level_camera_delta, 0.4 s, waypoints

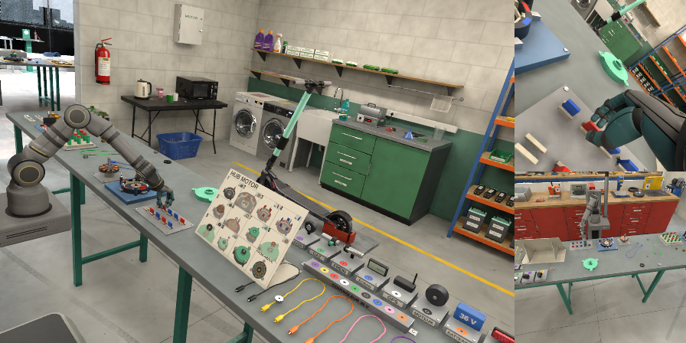R -306 739 1438, 0 100 0, 69 0 73, 13, tips 12 26 104, 20 52 106, 5 52 105. Base. Camera 773, 5 34 94, 99 -15 0

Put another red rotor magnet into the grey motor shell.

R500501500500500500491t500505500i500494500m500495500
